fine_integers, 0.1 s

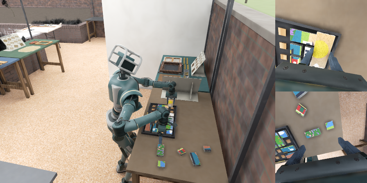R 198 -476 1044, -1 1 -100, -50 -87 0, 110. L 519 78 912, 0 0 -100, 89 -46 0, 49. Base. Camera -211 -1389 1983, 22 84 -50, 97 -26 -1
19759,-47619,104378,-30301,8109,171,11000,51931,7810,91194,26817,16347,-16,4882,0,0,0

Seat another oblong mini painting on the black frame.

19754,-47599,104387,-30293,8106,169,11000,53276,5086,89394,26750,16289,48,4097,4,18,0
